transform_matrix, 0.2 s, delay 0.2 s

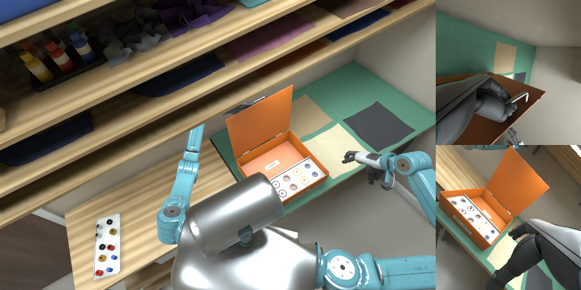R 471 -328 262, 0 0 -100, 63 78 0, 96, tips 15 -12 123, 21 106 124, 4 106 125. L 628 114 385, 11 -97 22, -43 16 89, 0, tips 20 -46 120, 21 -56 126, 5 -41 119. Base. Camera -56 -77 1178, 48 29 -83, 29 -94 -16
right matrix: -0.777 0.630 -0.003 0.471 0.630 0.777 0.004 -0.328 0.004 0.001 -1.000 0.262; gripper: 0.096; thumb: 0.015 -0.012 0.123; index: 0.021 0.106 0.124; middle: 0.004 0.106 0.125
left matrix: 0.895 -0.431 0.113 0.628 0.197 0.156 -0.968 0.114 0.399 0.889 0.225 0.385; gripper: 0.000; thumb: 0.020 -0.046 0.120; index: 0.021 -0.056 0.126; middle: 0.005 -0.041 0.119
base: 0.000 0.000 0.000

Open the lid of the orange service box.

right matrix: -0.776 0.631 -0.001 0.471 0.631 0.776 0.004 -0.327 0.003 0.003 -1.000 0.263
left matrix: 0.885 -0.447 0.131 0.634 0.221 0.157 -0.963 0.123 0.410 0.881 0.238 0.386; thumb: 0.020 -0.070 0.107; index: 0.019 -0.031 0.114
